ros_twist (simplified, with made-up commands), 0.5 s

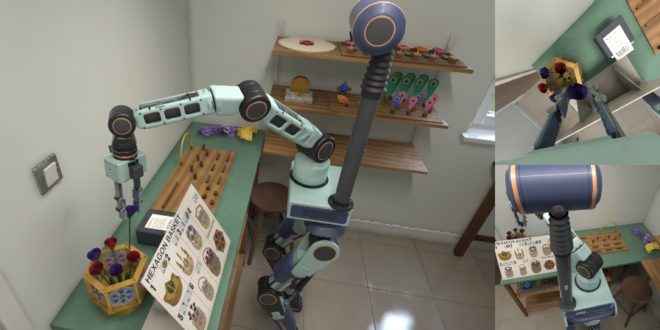R 571 377 310, 4 8 -100, -41 -91 -9, 39. Base. Camera 149 1045 970, 10 -83 -55, -99 -15 6

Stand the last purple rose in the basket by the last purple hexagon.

twist: {linear: {x: 0.008, y: 0.047, z: -0.129}, angular: {x: 0.01, y: 0.01, z: -0.03}}
gripper: {position: 0.033}
cmd_vel: {linear: {x: 0.000, y: 0.000}, angular: {z: 0.000}}
